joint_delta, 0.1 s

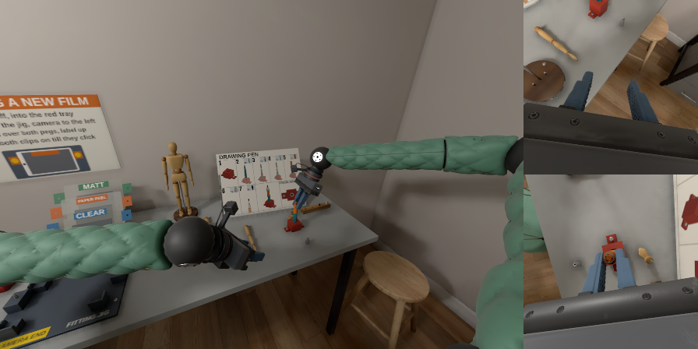R joints -45 108 36 109 122 -63 -63, 683 -455 119, 4 42 -91, 100 -9 0, 16. L joints 87 26 -88 136 -128 58 51, 504 -183 157, 28 -69 -67, -93 -37 0, 51. Torso joints 541. Camera 145 -44 555, 82 -39 -41, -42 -91 0

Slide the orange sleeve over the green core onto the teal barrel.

R500500500500499501500493
